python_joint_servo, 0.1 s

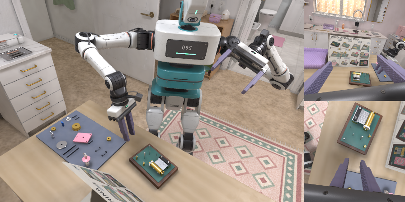R joints 103 52 -107 96 -79 69 -24, 522 -232 911, 14 21 -97, 91 -42 5, 32. L joints 50 57 -12 139 -105 68 44, 450 132 1192, 72 -63 -30, -56 -77 29, 128. Torso joints 331. Base. Camera 1086 -131 1562, -78 -2 -62, -7 100 6
right.servo_j([1.795, 0.905, -1.859, 1.678, -1.386, 1.198, -0.411])
right.gripper.move(0.032)
left.servo_j([0.874, 0.996, -0.210, 2.433, -1.835, 1.187, 0.774])
left.gripper.move(0.128)
torso.move(0.331)
base.move(0.000, 0.000, 0.000)

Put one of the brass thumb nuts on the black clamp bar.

right.servo_j([1.817, 0.965, -1.882, 1.675, -1.403, 1.331, -0.556])
left.servo_j([0.875, 0.996, -0.211, 2.433, -1.835, 1.188, 0.775])
